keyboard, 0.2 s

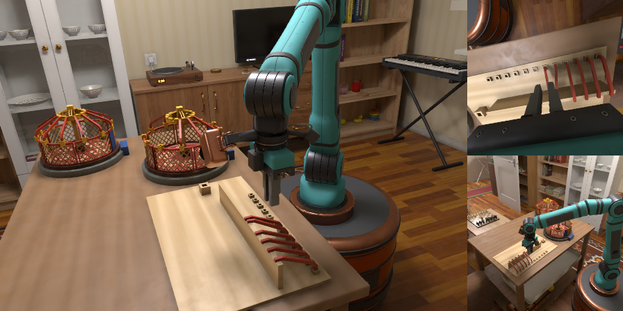R 59 388 648, 0 100 1, 36 1 -93, 13. Base. Camera 489, -2 40 91, 100 6 0

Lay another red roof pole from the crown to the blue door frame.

> d1 f7
